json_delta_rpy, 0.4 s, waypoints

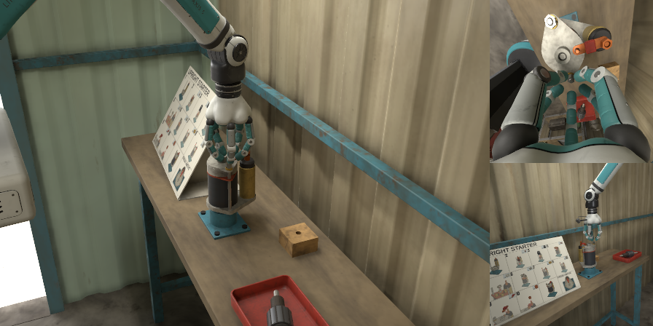R 620 158 224, 0 0 -100, 26 -97 0, 27, tips 0 -22 147, 20 -7 146, 13 17 146, -12 18 147, -21 -6 147. Camera 132 -825 757, 42 78 -45, 88 -47 0

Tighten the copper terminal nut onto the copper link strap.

{"arm": {"position": {"x": 16.8, "y": 9.6, "z": 11.1}, "rotation": {"roll": 0.0, "pitch": 0.1, "yaw": 47.6}, "index": {"index_x": 0.7, "index_y": 0.1, "index_z": 0.1}, "middle": {"middle_x": 0.0, "middle_y": -0.5, "middle_z": 0.1}, "ring": {"ring_x": 0.2, "ring_y": 0.0, "ring_z": -0.5}, "little": {"little_x": 0.2, "little_y": 0.0, "little_z": 0.0}}}
